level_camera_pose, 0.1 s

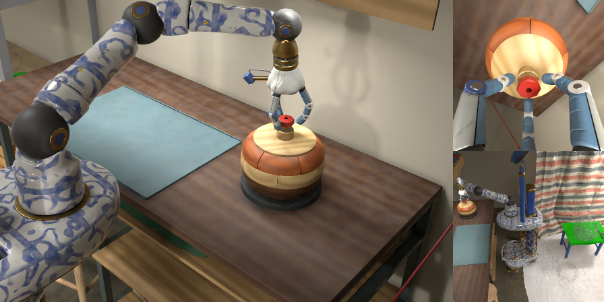R 159 705 1245, 7 100 4, 62 -7 78, 53, tips 0 -34 146, 30 17 146, -30 17 146. Base. Camera 918, 1 54 84, 100 -1 0
R540676561507600504562493578053t500500500i500500500m500500500 B500500500

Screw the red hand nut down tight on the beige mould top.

R540676561503600501515499599054i500500501
